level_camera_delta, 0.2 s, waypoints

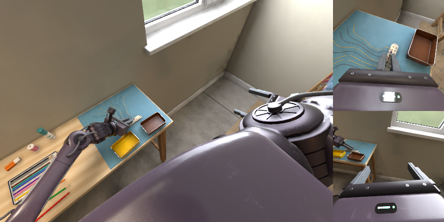R 322 464 356, -67 32 67, 64 -21 74, 110. L -199 658 375, 38 65 66, 87 1 -50, 14. Base. Camera 690, 0 83 55, 100 0 0

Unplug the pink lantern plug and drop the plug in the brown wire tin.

R500500500500500500500 L500500500501501500486 B500500500
